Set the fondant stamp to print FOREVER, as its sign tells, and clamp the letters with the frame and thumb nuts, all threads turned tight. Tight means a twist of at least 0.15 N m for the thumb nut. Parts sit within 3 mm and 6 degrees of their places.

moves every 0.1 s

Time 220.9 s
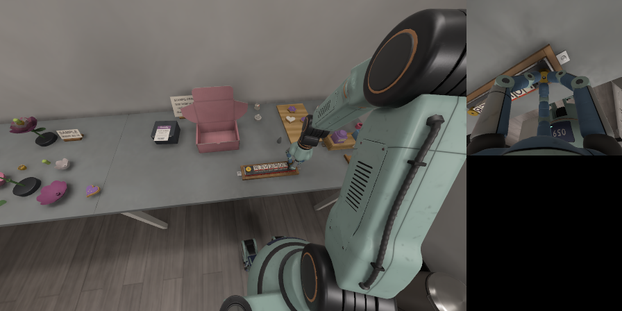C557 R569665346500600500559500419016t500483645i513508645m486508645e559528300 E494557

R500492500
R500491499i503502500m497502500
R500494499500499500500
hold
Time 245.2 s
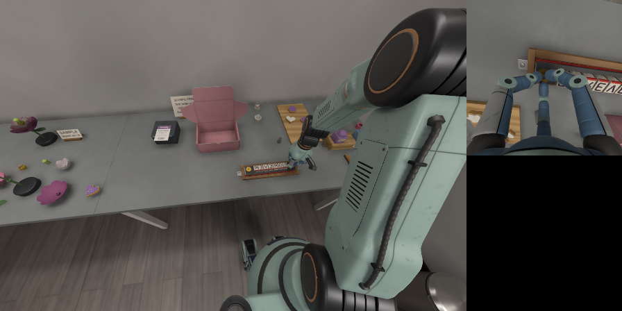C557 R569665346500600500402500521010t500487645i512503645m487506646e559528301 E494557

R500501500500475500500t500508496i488497493m514494492
R500501500500477500500t500506497i491497495m512496494
R500501500500486500500t500504498i493497496m511498495
R500501500t500502499i495497498m508500497
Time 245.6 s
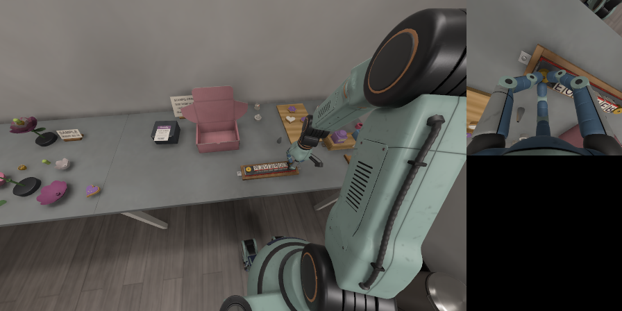C557 R569665346500600500401500490010t500488645i511507646m486503646e559528301 E494557

Rm509500497
Ri495497497
Ri496497497m508499497
R500501500t500499500i498499498m504501498
Rt500493501i504502500m498505500
Rt500490501i507504501m494507500
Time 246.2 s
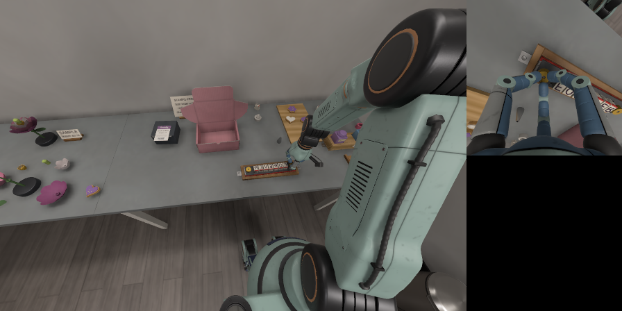C557 R569665346500600500401500489015t500484646i513507645m487507646e559528301 E494557

Rt500491501i508505501m493506501
hold
hold
hold
R500500500
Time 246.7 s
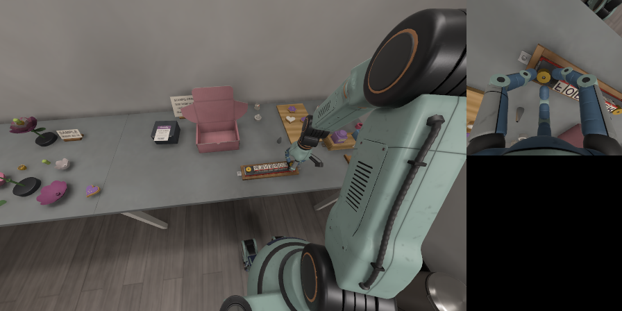C557 R569665346500600500401500489030t500477646i520512646m481511646e559528301 E494557

R500497500
R500494500
R500492500
R500491500
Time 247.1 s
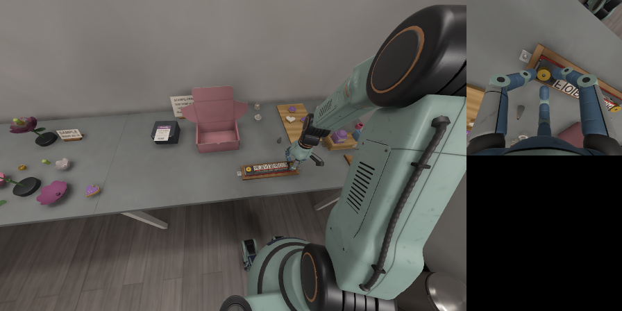C557 R569663346500600500401500489030t500477646i520512646m481511646e559527299 E494557

hold
hold
R500500500
hold
hold
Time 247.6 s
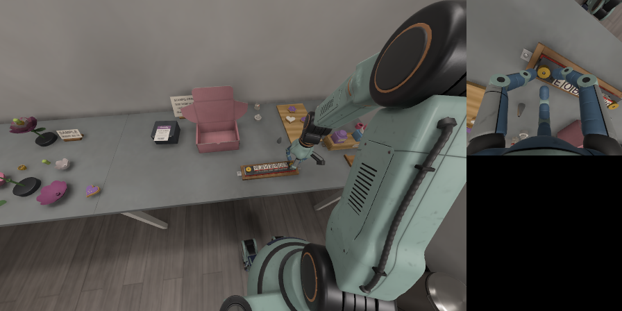C557 R569661346500600500401500489030t500477646i520512646m481511646e559526298 E494557

hold
hold
R493486499500506500500t500505500i497498500m504498500
R485474498500516500500
R477477496500530500500t500505500i497498500m504497500
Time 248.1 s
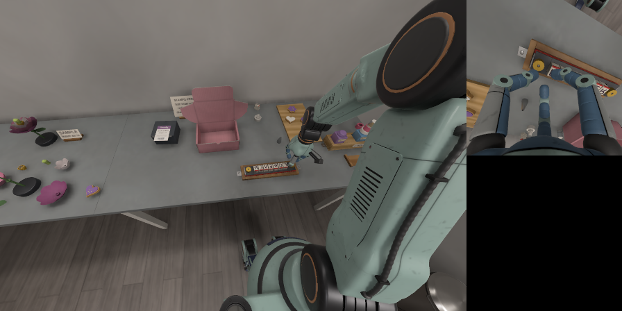C557 R564654345500600500400500507023t500481646i518510646m483510647e557523294 E494557

R472487496500543500500t500505500i496498500m504497500
R471494497500548500500
R471497497500549500500t500502500i496498500
R471498497500549500500t500502499i497498499m504498498
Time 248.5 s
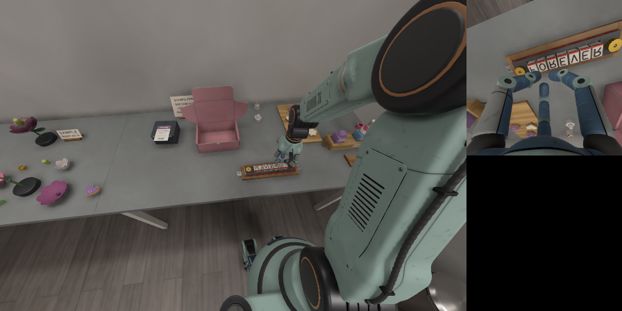C557 R551652343501600500430500571015t500485646i514508646m487507647e551520290 E494557

R470498497500550500500t500508497i491495496m510494495
R470499496500550501500t500500501i499499500m500500501
R471500496501549501500t500497501m497502502
R471501497501550500500
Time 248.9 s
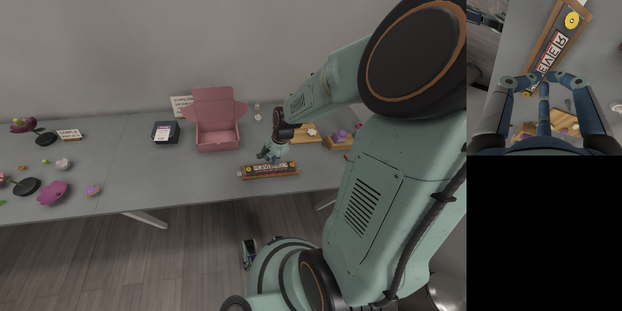C557 R538651342500600500498500600011t500486646i512507646m489506646e546520288 E494557

R471502497500550500500
R471503496500549501500
R471505496501550501500
R471507496501550500500
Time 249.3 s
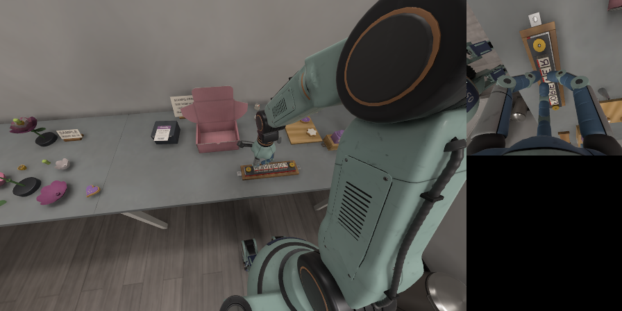C557 R525653340500600500567500574013t500485646i512507646m487507647e541521289 E494557

R472511497500548500500
R476519498500536501500
R482524498500523501500
R491517498500511500500
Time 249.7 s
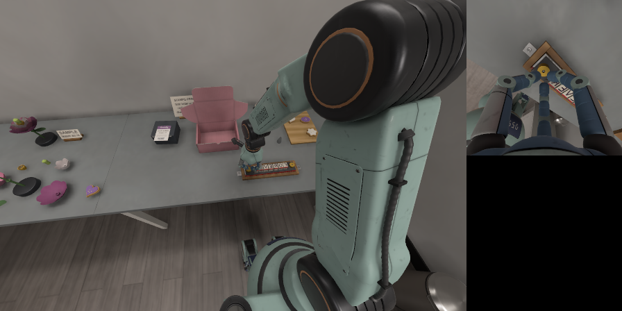C557 R516661339500600499593500536013t500485646i512507646m487507647e535525294 E494557

hold
R500500500
hold
hold
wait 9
